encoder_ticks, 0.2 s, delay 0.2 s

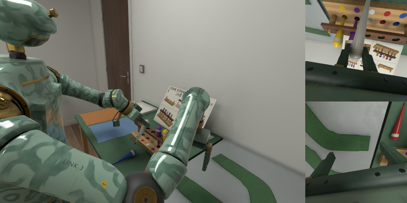R joints 66 28 -41 88 164 164 111, 539 -229 172, -2 1 -100, -56 83 2, 110. L joints 64 21 -70 122 70 -137 131, 493 59 177, 70 3 -72, -7 100 -2, 29. Torso joints 316. Base. Camera 264 -565 520, 37 87 -32, 92 -38 2
2795,2372,1587,3046,3911,3911,3305,110,2777,2284,1250,3434,2844,493,3533,29,316,0,0,2048

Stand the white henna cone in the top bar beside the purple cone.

2796,2372,1586,3046,3911,3911,3306,110,2798,2352,1189,3458,2560,645,3436,26,316,0,0,2048
